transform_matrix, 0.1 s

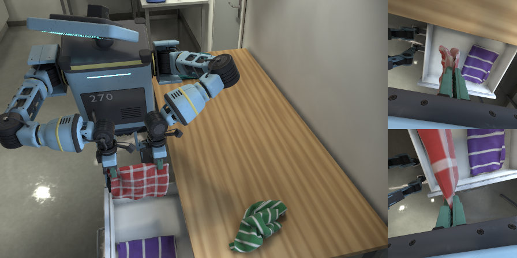R 408 -25 982, 1 0 -100, 100 2 1, 4. L 406 152 987, 1 1 -100, 100 2 1, 4. Base. Camera 1283 109 1893, -75 15 -64, 20 98 0
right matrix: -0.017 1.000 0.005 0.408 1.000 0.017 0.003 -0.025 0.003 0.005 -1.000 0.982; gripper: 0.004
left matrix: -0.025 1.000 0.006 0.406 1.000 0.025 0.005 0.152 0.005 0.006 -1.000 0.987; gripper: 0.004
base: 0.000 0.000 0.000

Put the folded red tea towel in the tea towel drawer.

right matrix: -0.018 1.000 0.001 0.391 1.000 0.018 0.003 -0.026 0.003 0.001 -1.000 0.960; gripper: 0.000
left matrix: -0.024 1.000 0.004 0.388 1.000 0.024 0.005 0.152 0.004 0.004 -1.000 0.964; gripper: 0.006
